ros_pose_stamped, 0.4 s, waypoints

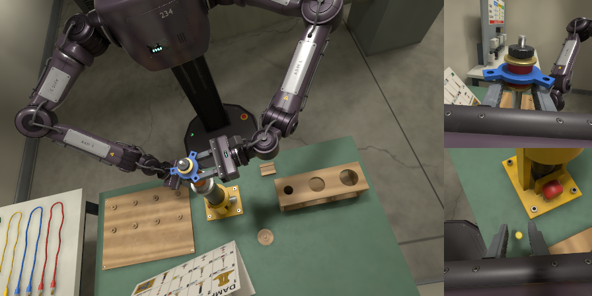R 449 -120 774, 25 51 -82, 89 -45 -1, 29. L 552 -35 1133, 0 -100 -3, -100 0 0, 40. Base. Camera 820 118 1745, -44 -8 -89, 25 94 -21
right_pose: {position: {x: 0.4488, y: -0.1195, z: 0.7741}, orientation: {x: -0.812, y: -0.500, z: -0.254, w: 0.160}}
right_gripper: {position: 0.0294}
left_pose: {position: {x: 0.5520, y: -0.0352, z: 1.1329}, orientation: {x: 0.507, y: -0.510, z: 0.490, w: 0.492}}
left_gripper: {position: 0.0400}
base: {forward: 0.0000, left: 0.0000, turn_left: 0.000}

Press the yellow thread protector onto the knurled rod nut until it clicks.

right_pose: {position: {x: 0.4461, y: -0.1184, z: 0.7656}, orientation: {x: -0.810, y: -0.504, z: -0.254, w: 0.159}}
left_pose: {position: {x: 0.5518, y: -0.0355, z: 1.1330}, orientation: {x: 0.507, y: -0.510, z: 0.490, w: 0.493}}
left_gripper: {position: 0.0308}
base: {forward: 0.0000, left: 0.0002, turn_left: 0.000}
